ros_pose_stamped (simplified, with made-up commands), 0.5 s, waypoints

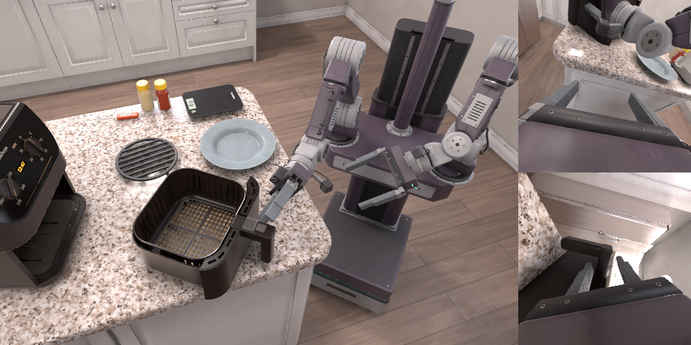R 641 -196 1030, 100 -6 -3, 5 45 89, 53. L 370 -51 943, 45 -74 -50, -78 -60 18, 110. Camera 1104 11 1721, -62 -30 -73, -44 90 1
right_pose: {position: {x: 0.6411, y: -0.1965, z: 1.0303}, orientation: {x: 0.396, y: 0.597, z: 0.348, w: 0.605}}
right_gripper: {position: 0.0530}
left_pose: {position: {x: 0.3701, y: -0.0505, z: 0.9430}, orientation: {x: 0.794, y: -0.343, z: 0.409, w: 0.290}}
left_gripper: {position: 0.1100}

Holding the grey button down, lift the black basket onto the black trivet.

right_pose: {position: {x: 0.6667, y: -0.1989, z: 1.0280}, orientation: {x: 0.396, y: 0.597, z: 0.347, w: 0.605}}
left_pose: {position: {x: 0.3710, y: -0.0506, z: 0.9425}, orientation: {x: 0.794, y: -0.343, z: 0.409, w: 0.290}}
